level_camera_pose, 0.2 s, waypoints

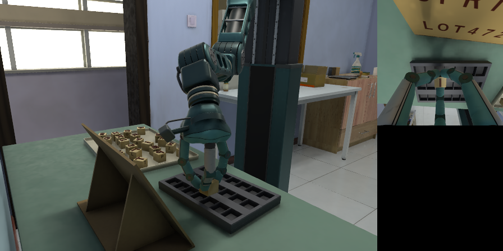R 31 259 514, 0 100 0, -19 0 98, 21, tips 0 -9 151, 8 5 152, -32 19 153. Base. Camera 332, 0 27 96, 100 -1 0
R508565378500600500481500598021t500500500i500500500m500500500 B500500500

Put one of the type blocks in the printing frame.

R508566378500600501481499598006t500504498i495498498m514492496
